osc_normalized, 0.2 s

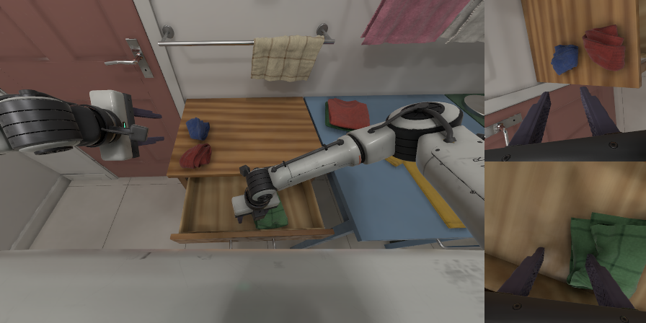R 302 -31 731, -1 5 -100, 25 -97 -5, 71. L 480 244 999, 71 -5 -70, -70 -2 -71, 51. Base. Head 0 56. Camera 141 0 1328, 56 0 -83, 0 -100 0

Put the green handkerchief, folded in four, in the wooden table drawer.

[-0.003, 0.016, 0.047, 0.000, 0.000, 0.000, -0.10, 0.000, 0.000, 0.000, 0.000, 0.000, 0.000, 0.20, 0.000, 0.000, 0.000, 0.000, 0.000]
